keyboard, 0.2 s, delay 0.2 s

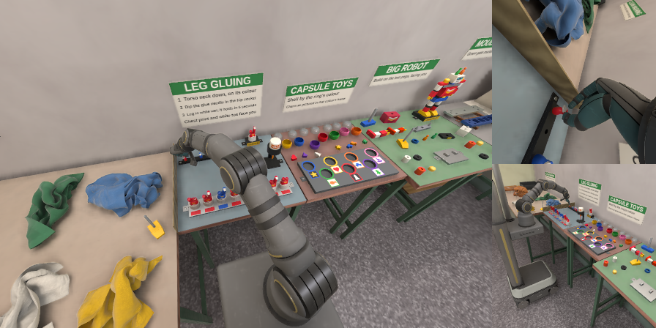R -283 591 583, 3 88 47, -100 0 8, 3, tips 13 28 103, 14 51 104, 5 36 61. Base. Head -15 48. Camera 1442, 0 74 67, 100 0 0

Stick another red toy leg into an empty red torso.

> z8 thumb 0 2 0 index 0 -1 0
